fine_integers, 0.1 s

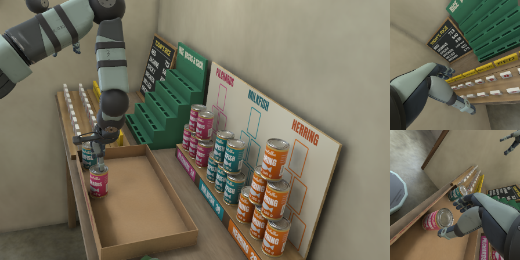R 327 -263 118, 1 -1 -100, 45 90 -1, 64, tips 12 1 105, 17 77 105, 3 77 105, -11 78 103. L 538 177 307, 0 0 -100, -100 0 0, 81, tips 13 10 103, 18 -89 104, 3 -89 105, -11 -90 102. Base. Camera -260 -990 669, 75 52 -42, 61 -79 11
32739,-26259,11825,7175,30509,-128,6401,1246,82,10471,1739,7749,10537,311,7737,10533,-1069,7783,10252,53840,17667,30710,22205,-22203,-23,8060,1263,1028,10332,1775,-8898,10428,337,-8947,10526,-1056,-9014,10208,0,0,0

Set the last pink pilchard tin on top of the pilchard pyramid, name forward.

32734,-26270,11297,7254,30530,-75,6279,1239,188,10472,1741,7641,10538,310,7577,10532,-1067,7693,10252,53838,17695,30707,22202,-22201,-21,8060,1261,1028,10332,1776,-8898,10428,337,-8947,10526,-1057,-9014,10208,8,9,1
